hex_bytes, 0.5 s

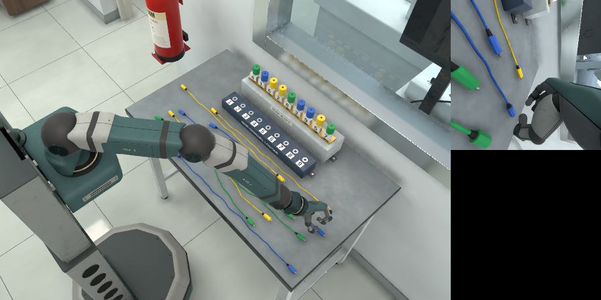R 313 1287 559, 35 79 -50, 82 0 57, 11, tips 17 28 106, 18 65 107, 6 44 74. Base. Camera 2125, -1 82 57, 100 1 0

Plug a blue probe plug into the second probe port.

8E8817979800800800E28800800800800800800800800800800800800
